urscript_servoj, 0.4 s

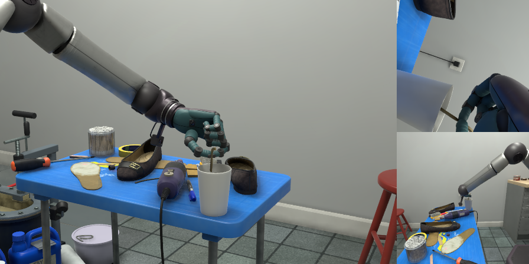R joints -56 65 -32 70 -49 62 46, 620 173 129, -1 -91 -42, 100 -1 0, 0, tips 18 36 106, 20 48 107, 7 44 64, -10 42 57, -22 41 52. Torso joints 488. Camera 286 -804 424, 28 93 -23, 96 -29 1
servoj([-0.9818, 1.1276, -0.5593, 1.2285, -0.8488, 1.0852, 0.8080])
rq_move(255)
set_thumb([0.018, 0.036, 0.106])
set_index([0.020, 0.048, 0.107])
set_middle([0.007, 0.044, 0.064])
set_ring([-0.010, 0.042, 0.057])
set_little([-0.022, 0.041, 0.052])
set_torso([0.488])

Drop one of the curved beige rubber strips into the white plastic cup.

servoj([-0.9784, 1.1528, -0.5577, 1.2255, -0.8474, 1.0736, 0.8286])
set_thumb([0.018, 0.041, 0.104])
set_index([0.020, 0.046, 0.105])
set_middle([0.007, 0.045, 0.065])
set_ring([-0.010, 0.041, 0.057])
set_little([-0.021, 0.041, 0.053])
